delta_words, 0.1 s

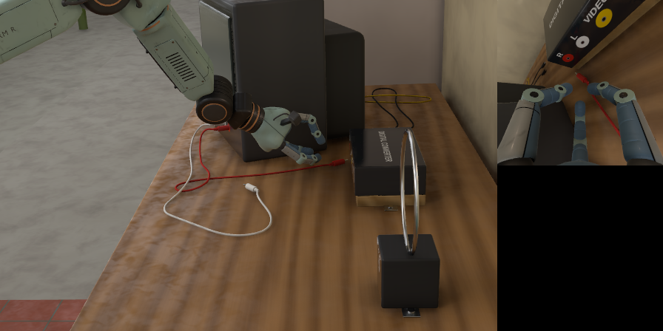R 107 524 1463, 79 55 27, -52 83 -18, 28, tips 0 -22 146, 19 11 147, -19 11 147. Base. Camera 569, -2 35 94, 100 6 0

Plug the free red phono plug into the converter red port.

R right 31 down 5 away 7 ccw 4 open 1t500500500i500500500m500500500 B500500500
